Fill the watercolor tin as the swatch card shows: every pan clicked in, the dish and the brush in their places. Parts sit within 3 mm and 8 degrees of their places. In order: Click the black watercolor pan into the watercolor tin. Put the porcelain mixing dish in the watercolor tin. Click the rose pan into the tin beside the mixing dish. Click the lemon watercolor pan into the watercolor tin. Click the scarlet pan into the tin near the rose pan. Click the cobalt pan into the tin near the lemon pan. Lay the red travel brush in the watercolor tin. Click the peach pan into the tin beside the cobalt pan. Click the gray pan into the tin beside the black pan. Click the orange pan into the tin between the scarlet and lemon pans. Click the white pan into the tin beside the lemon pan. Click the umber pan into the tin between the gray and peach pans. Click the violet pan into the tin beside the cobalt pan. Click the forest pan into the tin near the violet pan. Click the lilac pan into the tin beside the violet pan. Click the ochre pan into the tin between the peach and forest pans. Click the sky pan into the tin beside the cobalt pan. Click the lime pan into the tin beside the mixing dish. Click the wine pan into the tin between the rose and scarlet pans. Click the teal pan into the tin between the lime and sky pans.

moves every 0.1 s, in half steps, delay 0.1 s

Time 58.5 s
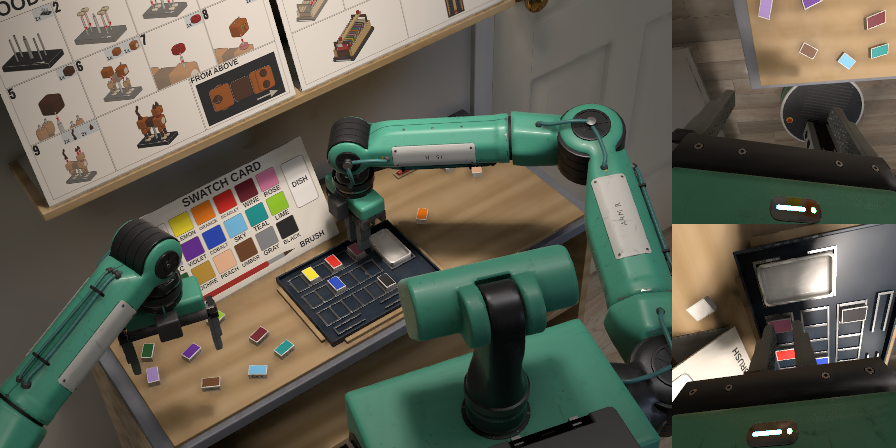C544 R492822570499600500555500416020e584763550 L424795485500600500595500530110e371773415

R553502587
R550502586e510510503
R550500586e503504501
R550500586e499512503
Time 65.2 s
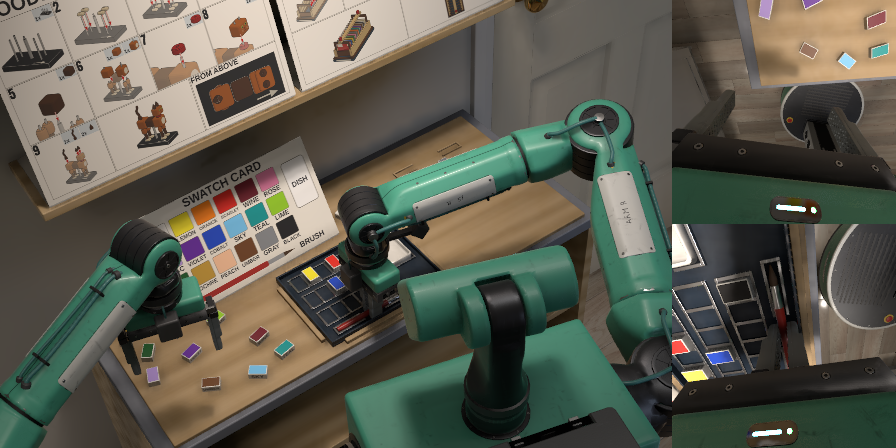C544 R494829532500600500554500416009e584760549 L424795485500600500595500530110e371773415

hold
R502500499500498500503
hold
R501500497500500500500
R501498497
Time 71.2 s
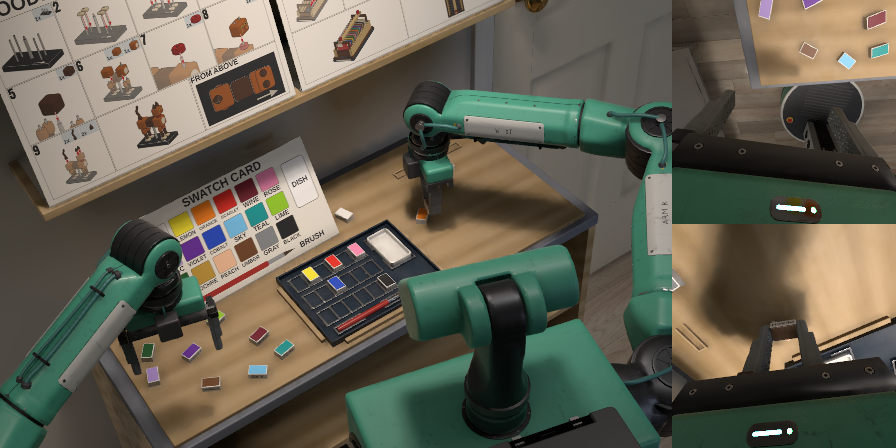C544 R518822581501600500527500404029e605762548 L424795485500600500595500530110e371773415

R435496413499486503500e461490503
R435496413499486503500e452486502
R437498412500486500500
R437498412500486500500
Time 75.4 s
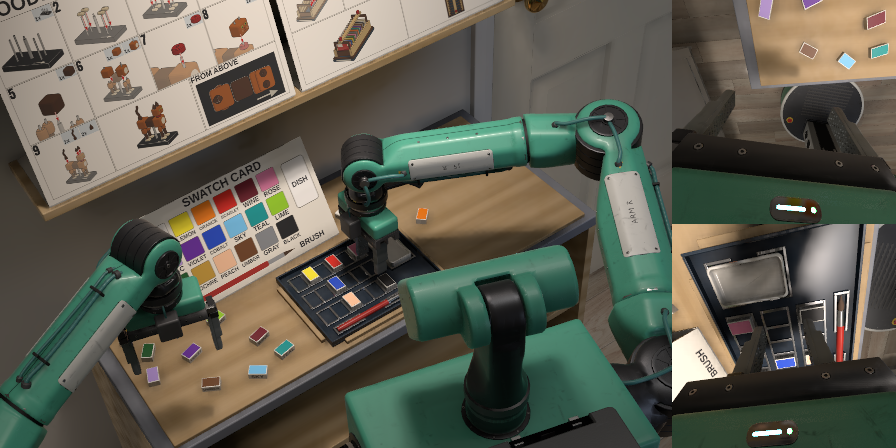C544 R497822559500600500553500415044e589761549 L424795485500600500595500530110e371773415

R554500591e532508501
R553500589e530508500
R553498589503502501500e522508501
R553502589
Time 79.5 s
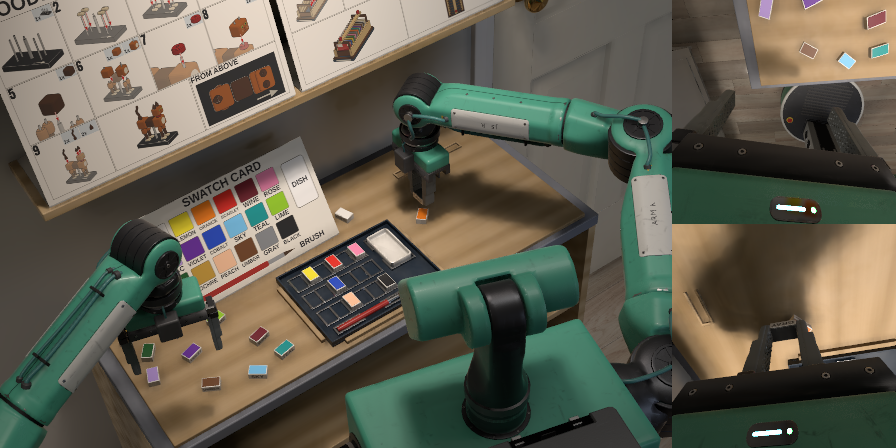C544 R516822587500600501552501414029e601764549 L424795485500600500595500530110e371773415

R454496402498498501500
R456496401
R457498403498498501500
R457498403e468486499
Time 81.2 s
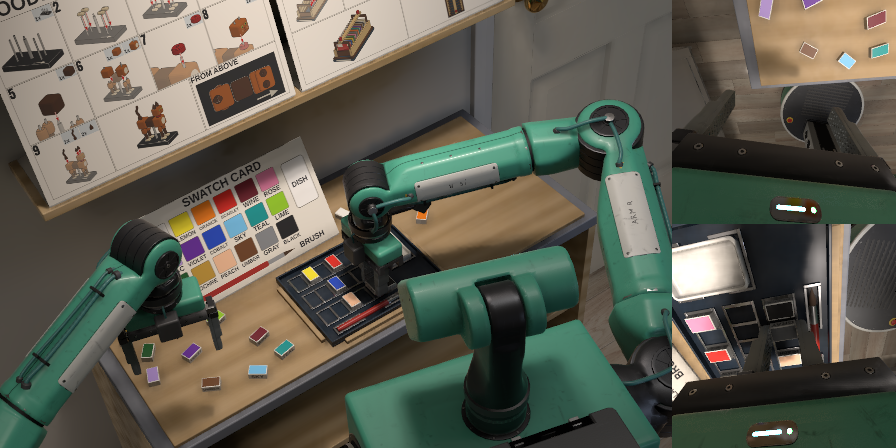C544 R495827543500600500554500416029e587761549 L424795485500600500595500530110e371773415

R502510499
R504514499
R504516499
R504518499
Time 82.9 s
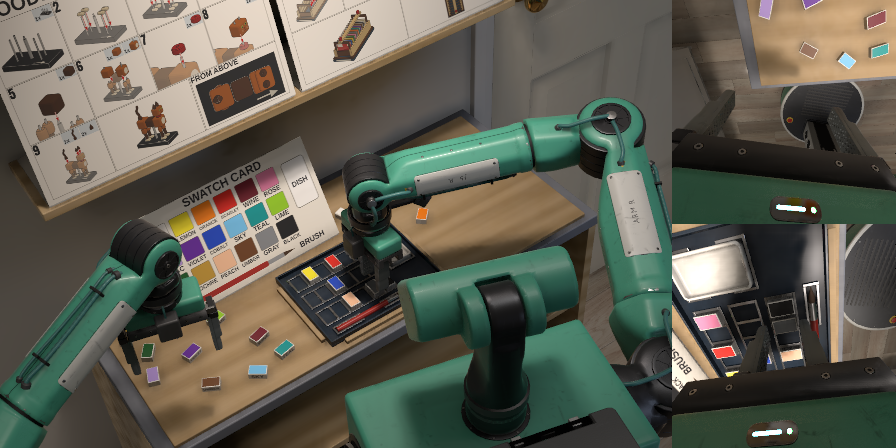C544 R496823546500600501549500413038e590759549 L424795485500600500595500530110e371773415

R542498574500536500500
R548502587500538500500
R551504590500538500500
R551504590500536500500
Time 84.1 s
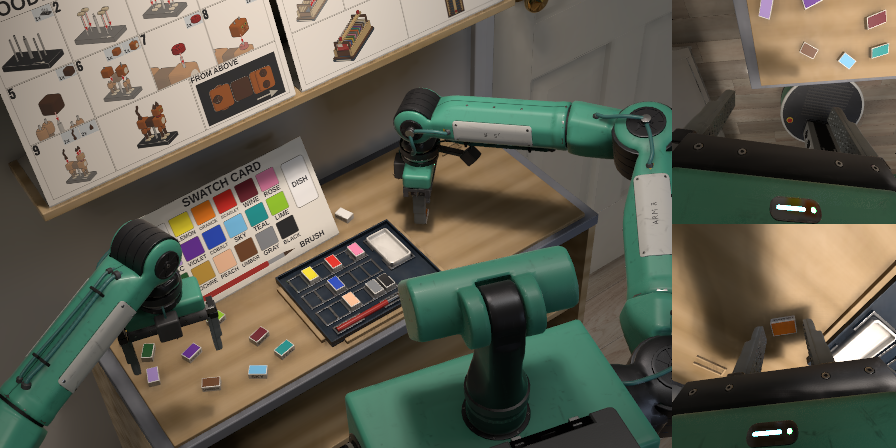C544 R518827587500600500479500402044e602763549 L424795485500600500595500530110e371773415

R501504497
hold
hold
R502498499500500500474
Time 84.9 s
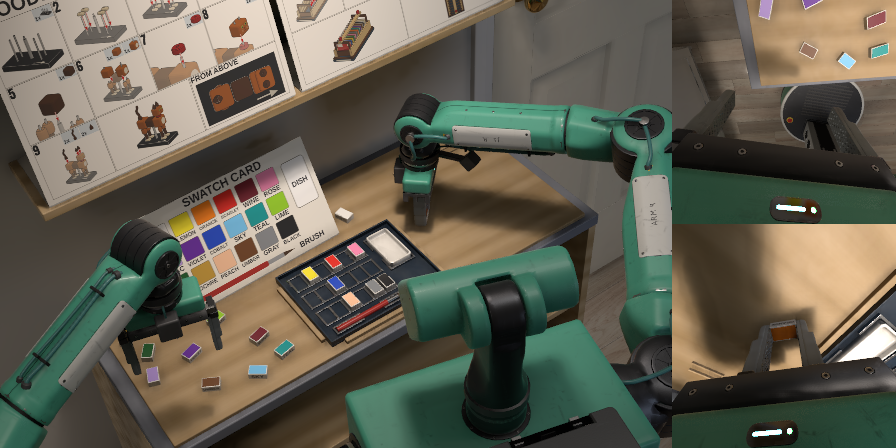C544 R518829587500600500479500402029e602764549 L424795485500600500595500530110e371773415

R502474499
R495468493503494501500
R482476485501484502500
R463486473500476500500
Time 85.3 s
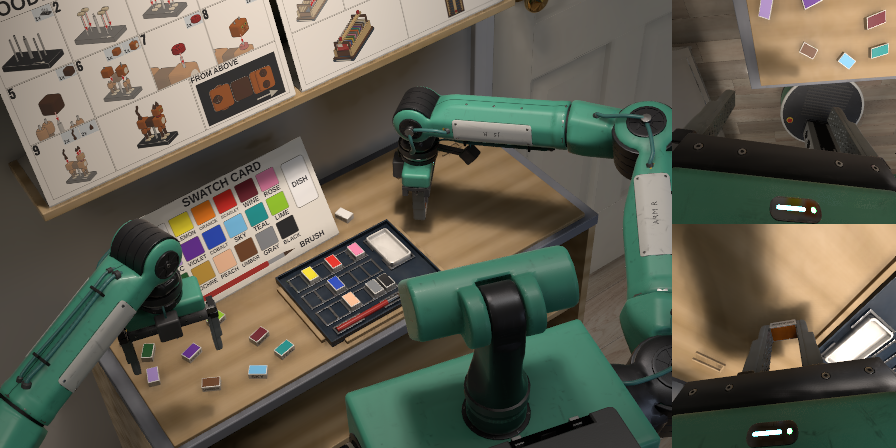C544 R516824586499600500485500401029e601762549 L424795485500600500595500530110e371773415

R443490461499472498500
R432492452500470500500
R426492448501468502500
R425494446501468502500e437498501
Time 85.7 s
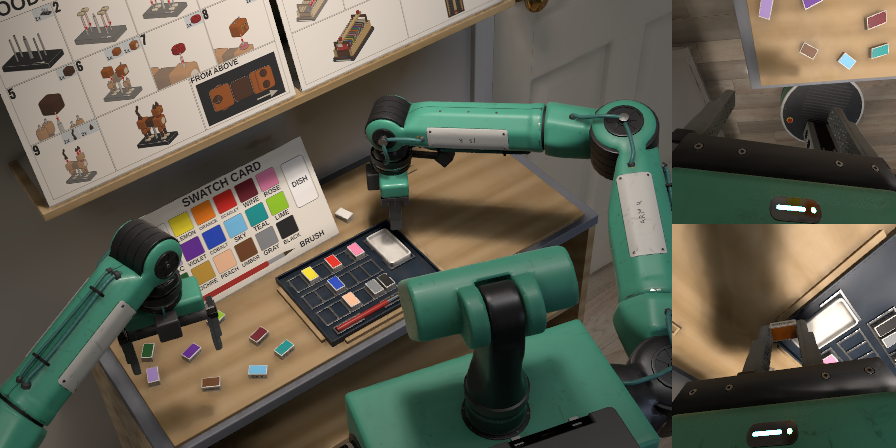C544 R501823576500600500508500400029e591762549 L424795485500600500595500530110e371773415

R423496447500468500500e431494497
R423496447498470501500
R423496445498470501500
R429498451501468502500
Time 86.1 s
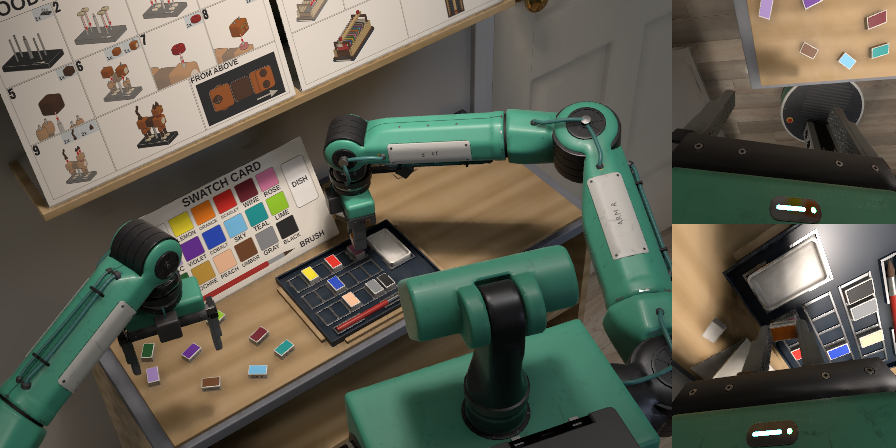C544 R486822566500600500528500404029e579761548 L424795485500600500595500530110e371773415

R440500458501468502500
R456502467501472502500
R471506479501476502500
R485512488500482500500
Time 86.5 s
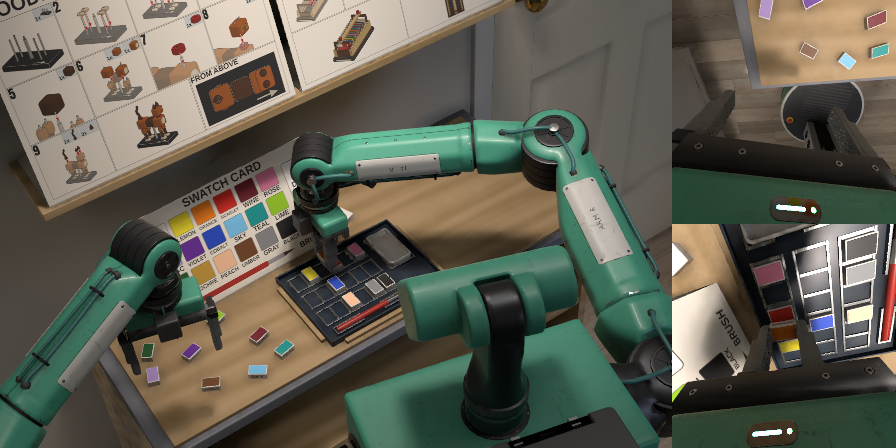C544 R473823557500600500551500414029e566763547 L424795485500600500595500530110e371773415

R495518493
R501518497
R504508499
hold
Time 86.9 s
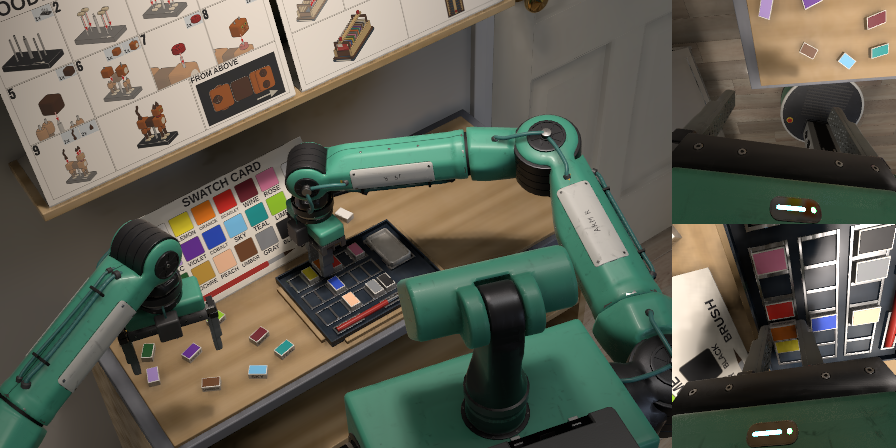C544 R472827556500600500554500416029e565764547 L424795485500600500595500530110e371773415

hold
hold
R502500499504500494500
R502502499509500488500
R499504498
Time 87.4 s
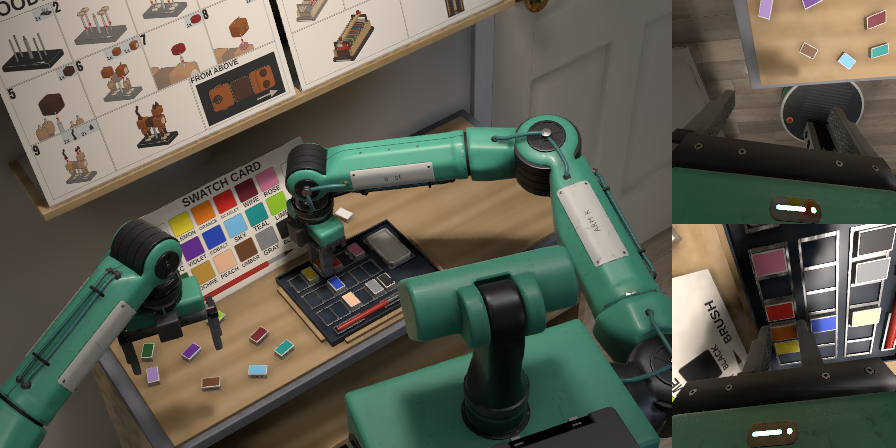C544 R473827556503600502554500416029e562763546 L424795485500600500595500530110e371773415

R501508497
R504514499
R504520499
R502518499
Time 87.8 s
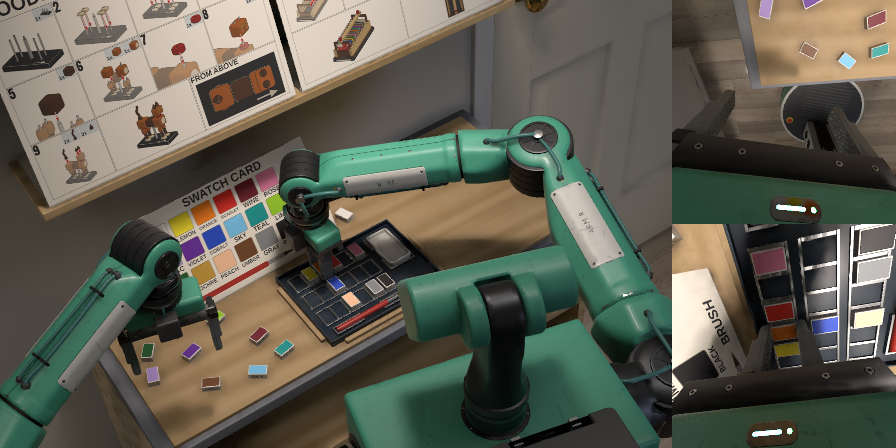C544 R472828556505600504554501416029e562764546 L424795485500600500595500530110e371773415

hold
R504508499
R504498499500500500510
R504496499500500500506
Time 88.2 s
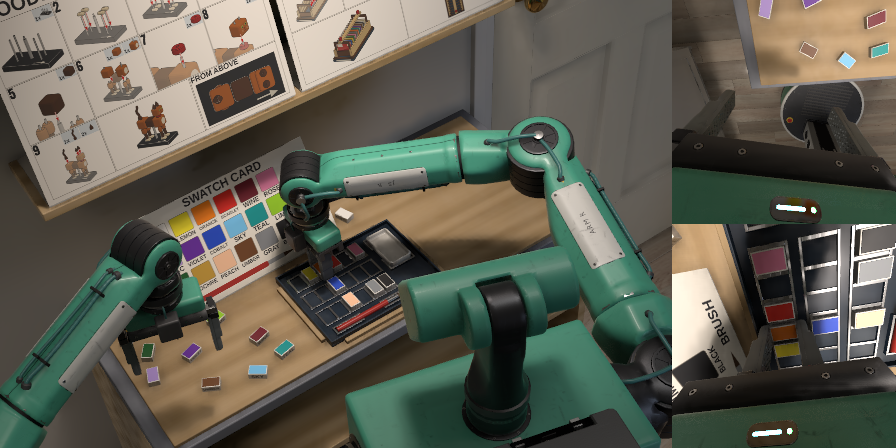C544 R472828556505600504554500416032e562764546 L424795485500600500595500530110e371773415

R502496499
hold
hold
hold
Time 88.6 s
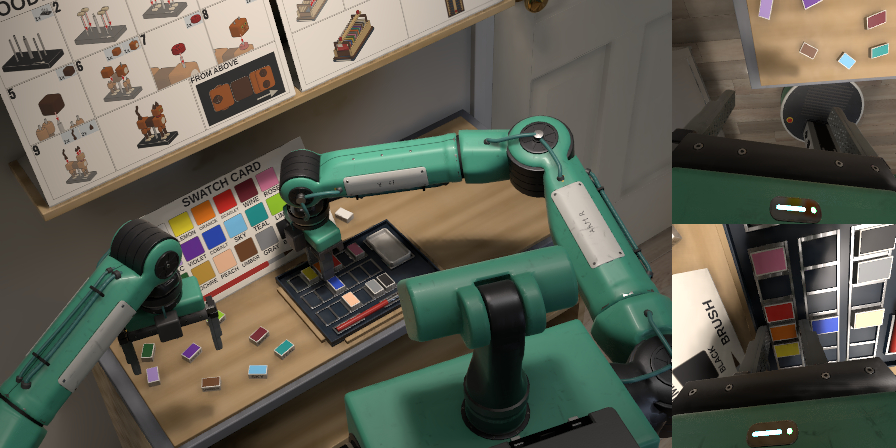C544 R472828556505600504554500416035e562764546 L424795485500600500595500530110e371773415

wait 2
R502478499
R504460501
R514464510
R528480524500500500509
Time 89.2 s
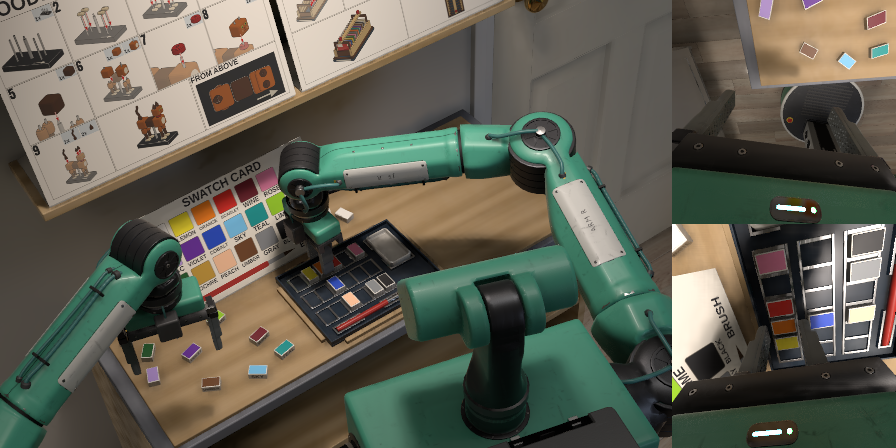C544 R473823557505600504554500416035e562762545 L424795485500600500595500530110e371773415

R543486542
R554490557500498500500
R559492564498490505500
R556498567491484512500e555514512
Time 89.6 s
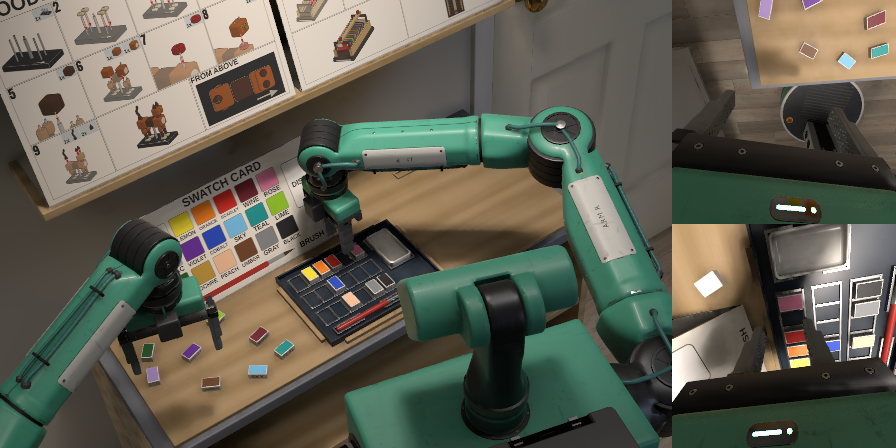C544 R482821567505600503555500417044e570761547 L424795485500600500595500530110e371773415

R538504576488480515500
R514508580487476517500
R488514568485474518500
R474516552486476515500
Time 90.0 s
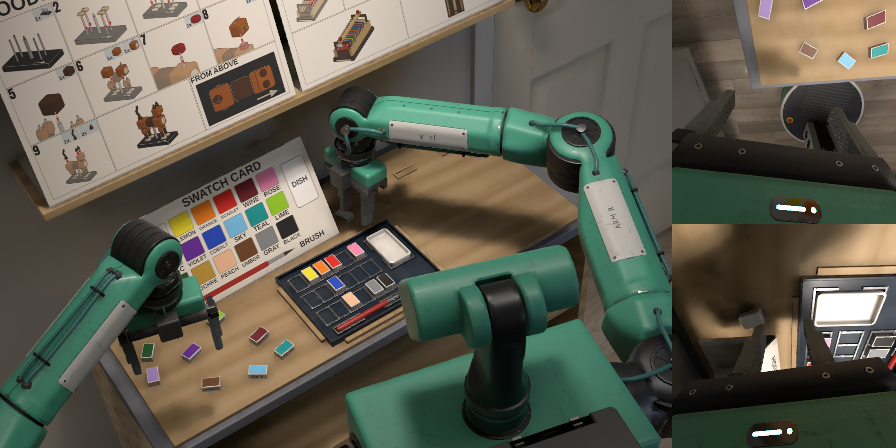C544 R488822584493600493568500427044e578766550 L424795485500600500595500530110e371773415

R473516531488480513500
R479516514489482510500
R491522505494490506500
R498522501
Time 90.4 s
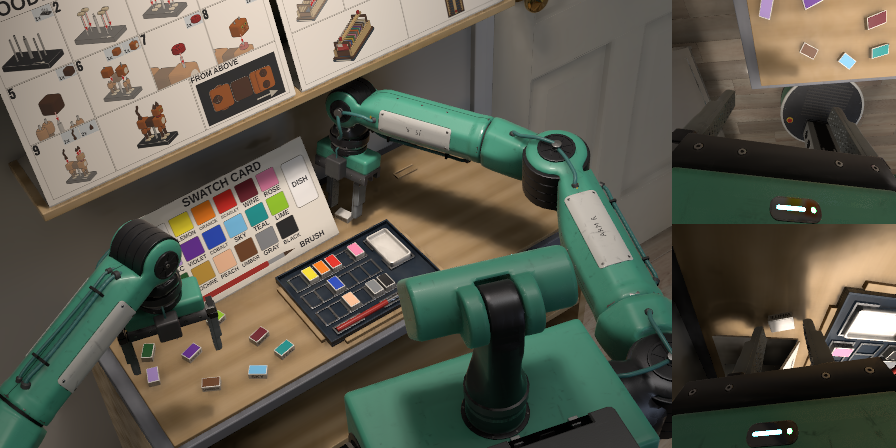C544 R482826590486597482579500438044e569774549 L424795485500600500595500530110e371773415

R501514497
hold
hold
R502498499500500500474
hold
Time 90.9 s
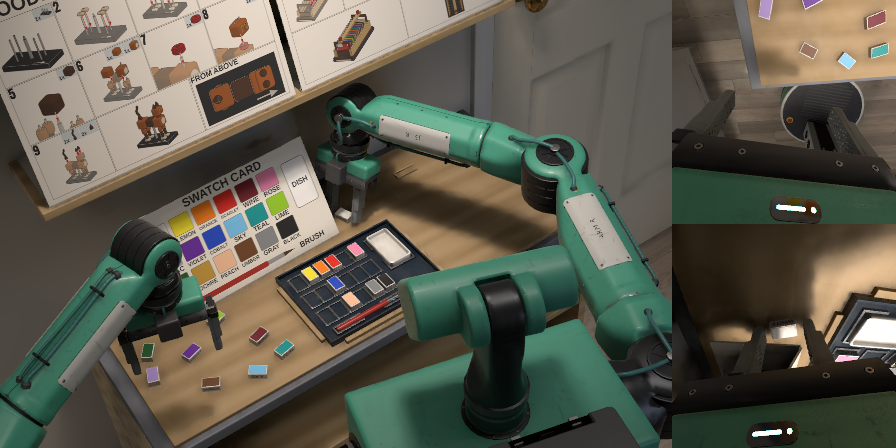C544 R482829590486597482579500438044e568776549 L424795485500600500595500530110e371773415

hold
hold
R503496497
R503482497
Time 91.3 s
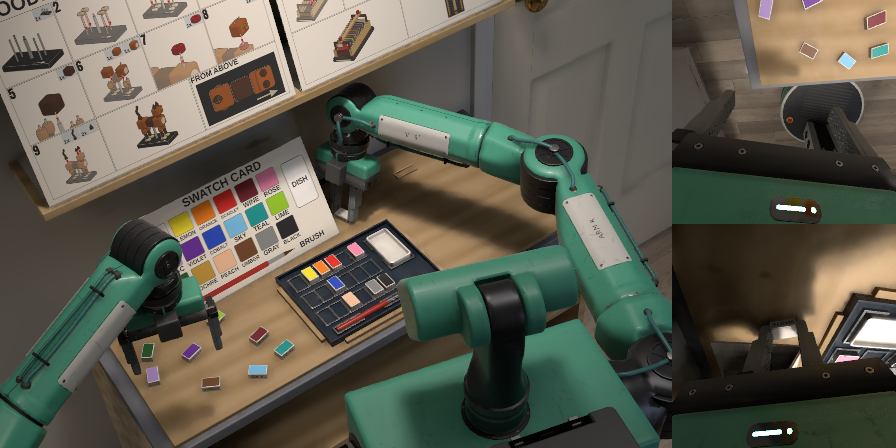C544 R482829590486597482579500438029e568776549 L424795485500600500595500530110e371773415

R503466497
R513466489500506500500
R523476475500512500500
R526480454500516500500
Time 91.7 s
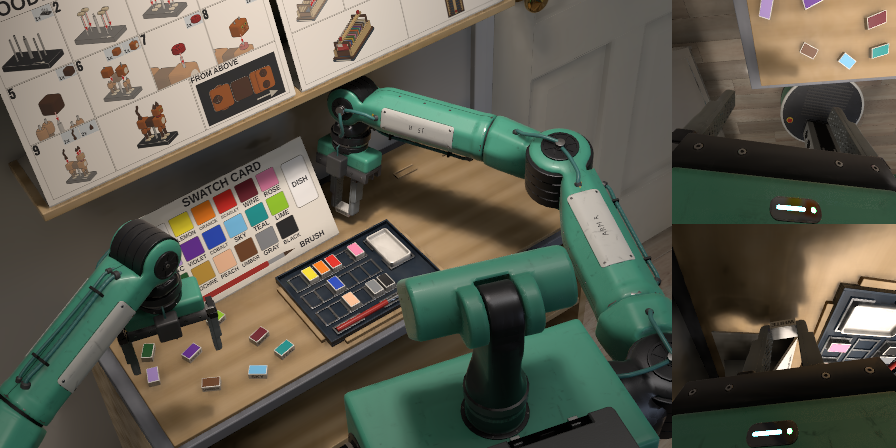C544 R484823588485597483576500435029e573773550 L424795485500600500595500530110e371773415

R519478434500520500500
R496484423500520500500
R468490422498518501500
R448498427498518501500
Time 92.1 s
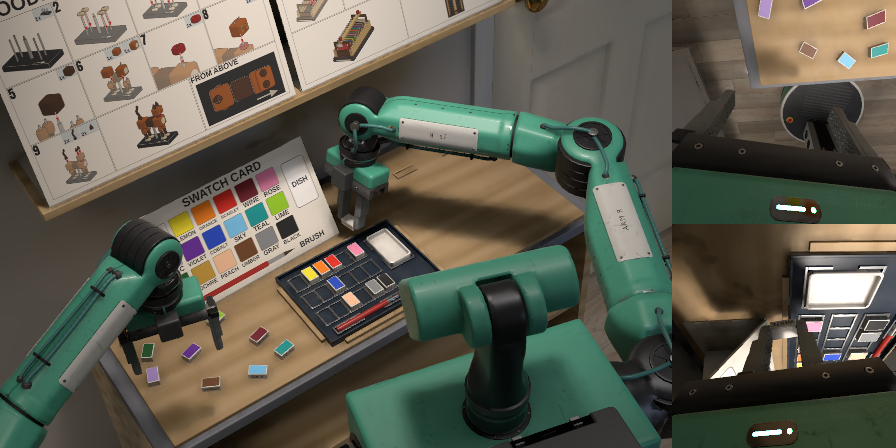C544 R483820572483597486565500424029e581770550 L424795485500600500595500530110e371773415

R441502432500520500500e462488495
R440502434500518500500e455488493
R440502434500514500500e452496492
R447504440e454498491
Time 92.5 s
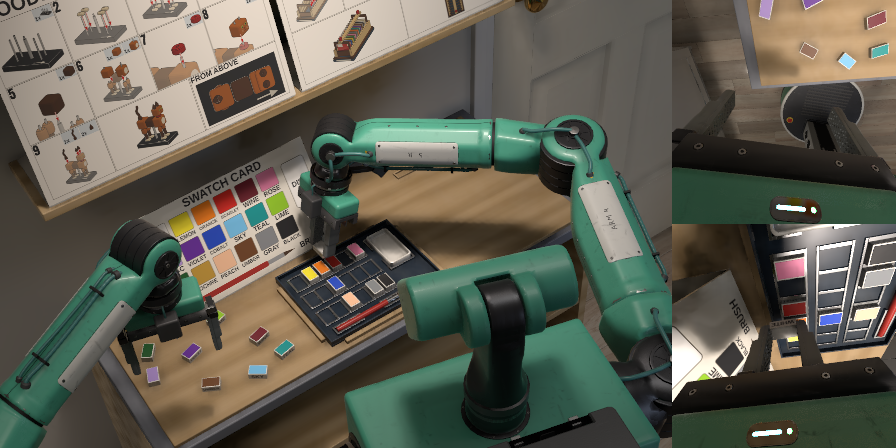C544 R470821558482598488555500416029e572767549 L424795485500600500595500530110e371773415

R460504453501502502500
R473506467
R482512479
R492516490
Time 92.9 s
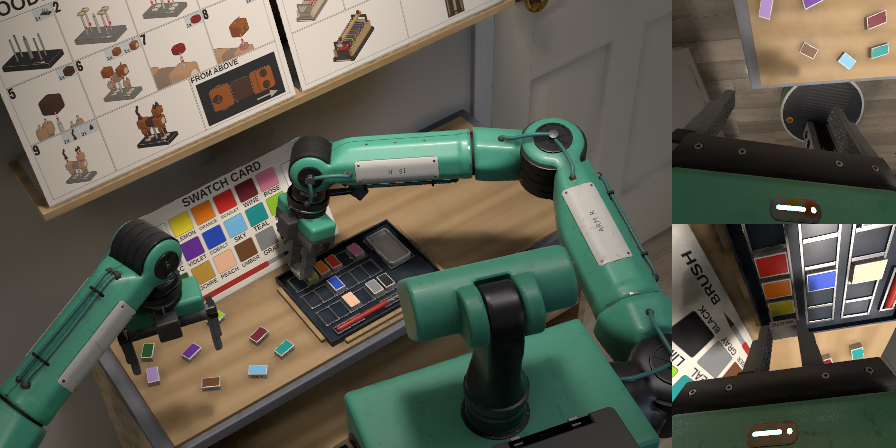C544 R463823550481597488554500416029e566767548 L424795485500600500595500530110e371773415

R499520496
R503512497
R503504497
R502498499
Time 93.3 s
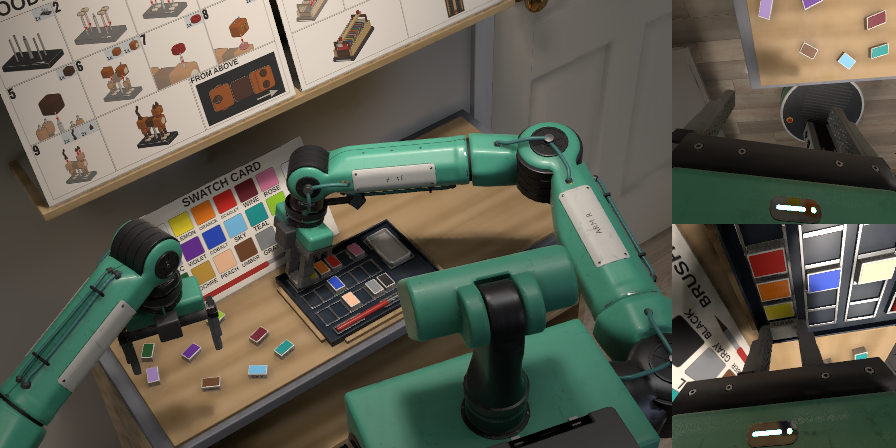C544 R462826550481597488554500416029e565769548 L424795485500600500595500530110e371773415

hold
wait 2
R502500499
R502504499
R502506499
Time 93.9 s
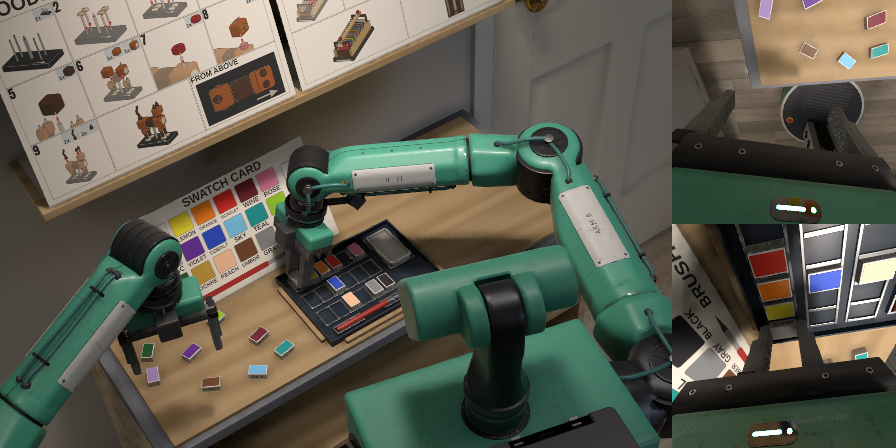C544 R462826550481597488554500416029e565769548 L424795485500600500595500530110e371773415

R504508499
R504512499
R502516499
R502520499
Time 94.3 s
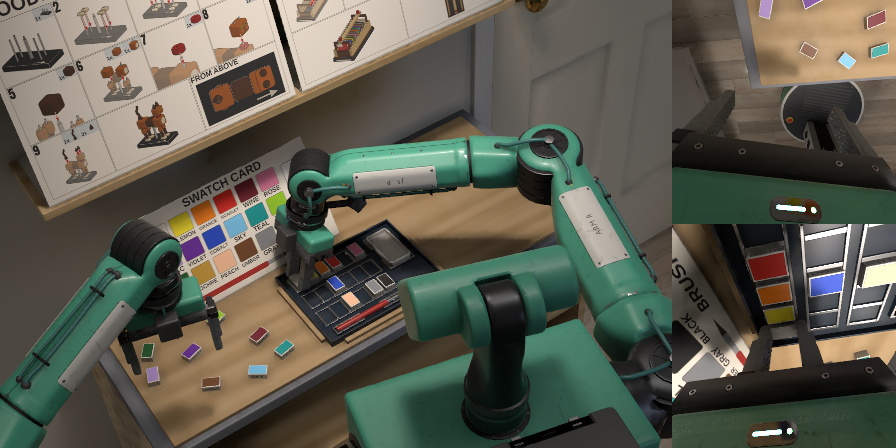C544 R462828550480597488554501416029e566770548 L424795484500600500595500530110e371773415

R502518499
R502508499
R502498499500500500510
R502496499502500499506
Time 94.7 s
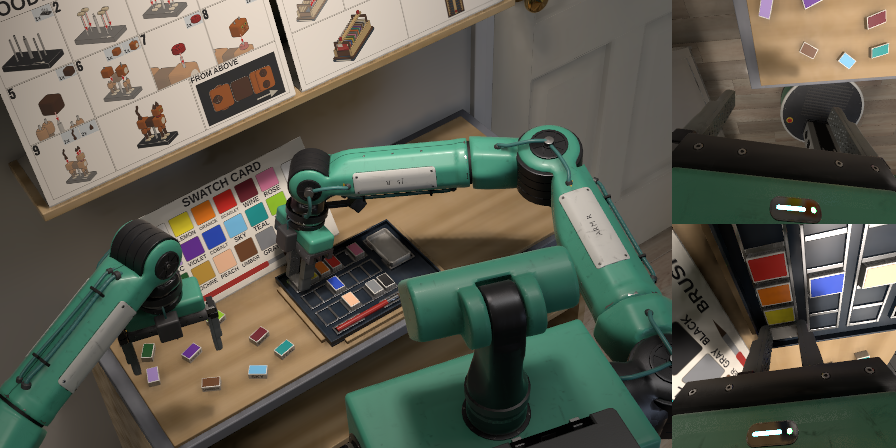C544 R462828550481597488554500416038e565770548 L424795485500600500595500530110e371773415

hold
hold
hold
hold
R502480499 L504512505500506500460
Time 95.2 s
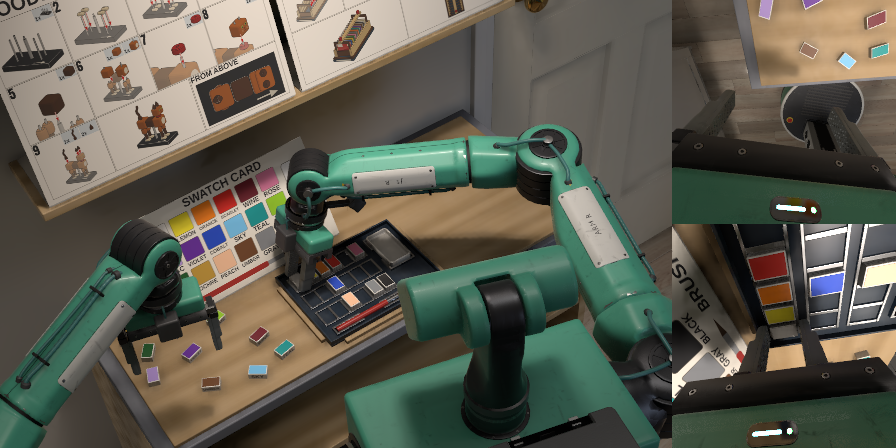C544 R462828550481597489554501416035e565770548 L424795485500600500595500530110e371773415

R506464500 L509528514500510500460
R520470503 L513548523500512500460
R539486509501500497525 L515564531500514500470
R564488518502500495500 L517574534500516500500
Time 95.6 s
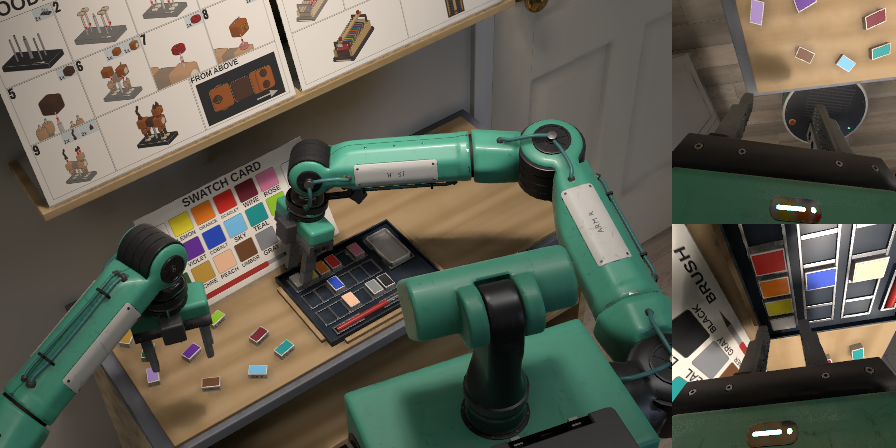C544 R465823550481598489554501416035e569767548 L425804489500600500597500523052e371776419

R583486523502500495500 L515576535501516502500
R596484525502500495500e579486506 L515568531501516502500
R601484526e582484503 L513556525502514499500
R601482527502500495500 L509538518502512499500
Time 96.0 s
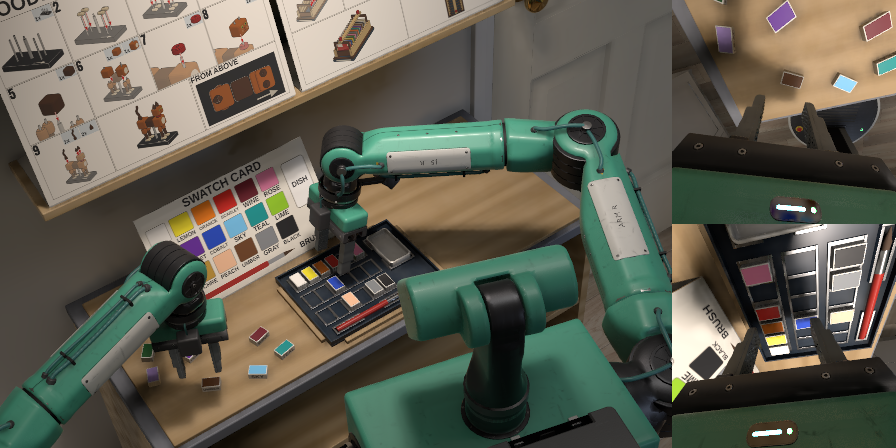C544 R483820556485598491554501416060e587764550 L428820496500600499599500511044e371780425

R601484527502500495500 L505522509500510500500
R603484527502500495500 L503514503500506500500
R603482527502500495500 L503508501
R601482527502500495500
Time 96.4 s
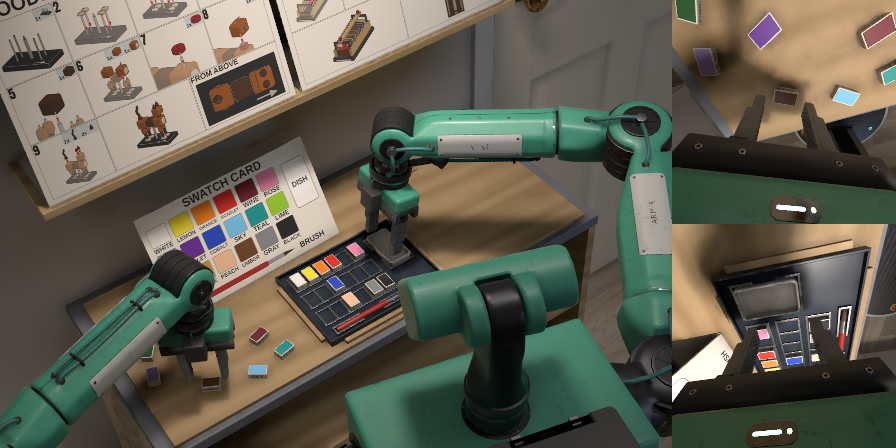C544 R502817562487599493554501416060e601763549 L429825498501600499600500505044e371781426

R601484527502500495500
R601484527502500495500e573494478
R599484528502500495500e570494475
R601484527502500495500e567498474
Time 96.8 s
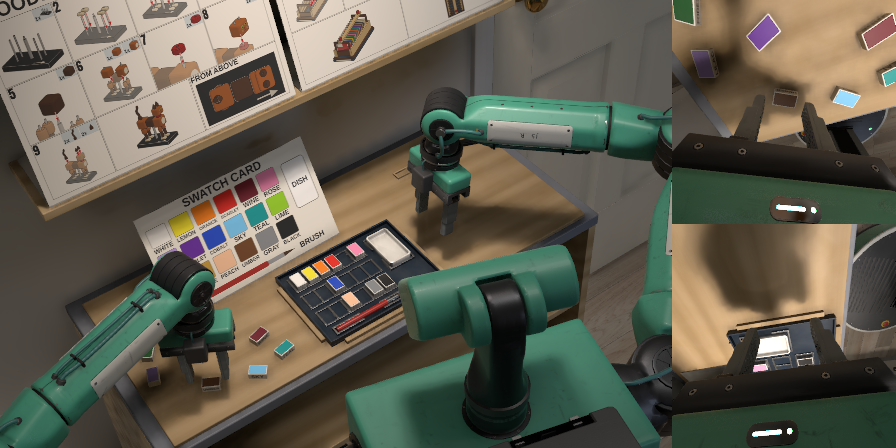C544 R527813569491599495554501416060e623762543 L429825499501600499600499505044e371782426

R601484527502500495500
R601482527502500495500
R601484527502500495500
R599484528502500495500
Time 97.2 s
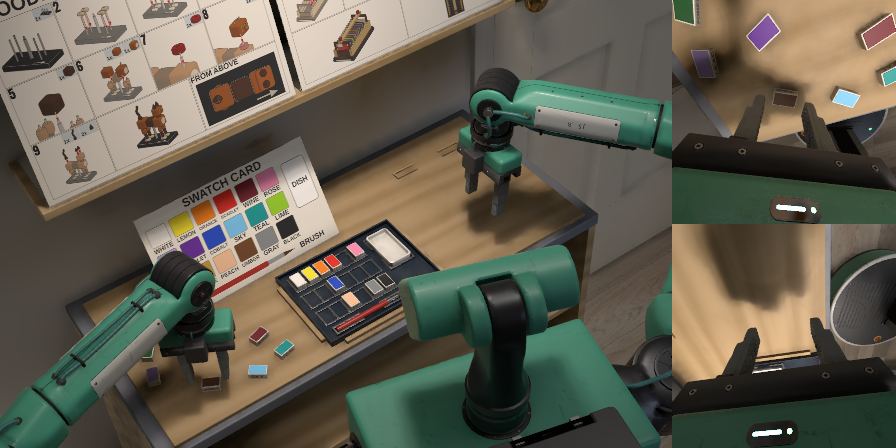C544 R549810575494600497554501416060e638763536 L429825499501600500600499505044e371781426

R599484526502500495500
R587484522502500495500e539500473
R570488517502500495500e527496480
R549492512502500495500
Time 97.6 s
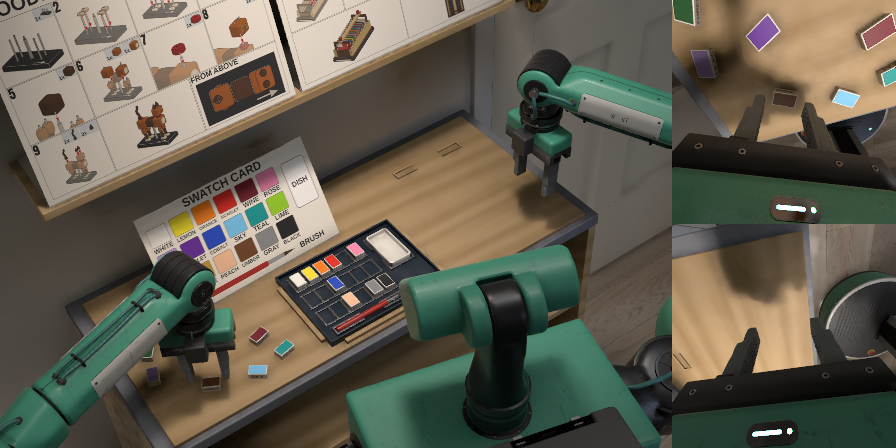C544 R568807581497600498554500416060e647764531 L429825499500600499600500505044e371782426

R532494507502500495500
R516496503
hold
R499498498
